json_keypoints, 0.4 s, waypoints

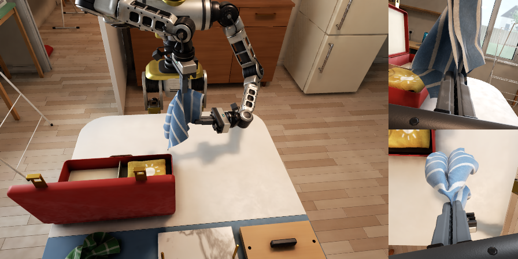R 411 11 320, 0 0 -100, -97 -25 0, 2. L 402 67 159, 13 -98 14, -99 -13 -1, 2. Base. Camera 1170 -54 841, -72 10 -68, 11 99 3
{"right": {"points": [411.1, 10.6, 439.8, 421.8, 13.5, 319.8, 400.6, 8.0, 319.8]}, "left": {"points": [386.6, 184.5, 142.8, 391.5, 65.2, 159.1, 413.1, 68.1, 159.2]}, "base": [0.0, 0.0, 0.000]}

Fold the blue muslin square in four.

{"right": {"points": [409.5, 9.6, 432.1, 419.4, 12.5, 312.1, 399.8, 6.9, 312.1]}, "left": {"points": [389.7, 217.2, 171.4, 395.3, 96.8, 170.9, 418.2, 100.1, 171.4]}, "base": [-0.1, 0.0, 0.000]}
